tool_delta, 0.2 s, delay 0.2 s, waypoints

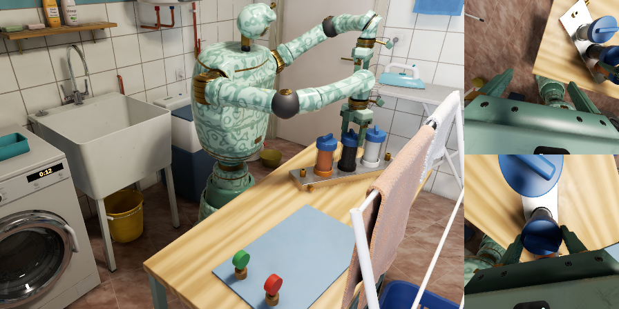R 437 532 1109, 0 100 0, 42 0 -91, 73. L 522 371 1353, 0 100 0, -58 0 -82, 110. Base. Camera 1539, 0 47 88, 100 1 0

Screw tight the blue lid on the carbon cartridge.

R499500499500500507491 L500501499500500500500 B500500500
